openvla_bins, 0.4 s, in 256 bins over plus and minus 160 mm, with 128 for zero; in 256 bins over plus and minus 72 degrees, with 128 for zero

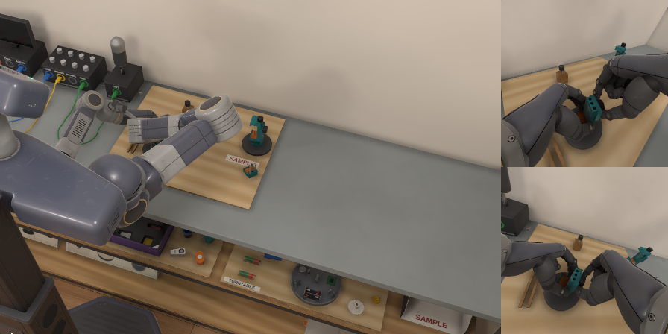R -277 -95 1789, -17 42 89, 62 -65 43, 8, tips 15 30 124, 15 63 125, 7 43 71, -10 40 63, -21 39 57. L -299 -89 1824, 51 81 30, -63 59 -51, 28, tips 16 -25 124, 24 -66 125, 7 -68 125, -10 -43 56, -22 -42 51. Base. Camera 2255, 3 -63 -78

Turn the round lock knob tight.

129 127 130 98 109 142 0 128 129 128 128 127 128 128 128 125 128 128 126 128 128 126 128 128 128 128 128 128 33 128 128 128 128 128 128 128 128 128 128 128 128 128 128 128 128 128 128
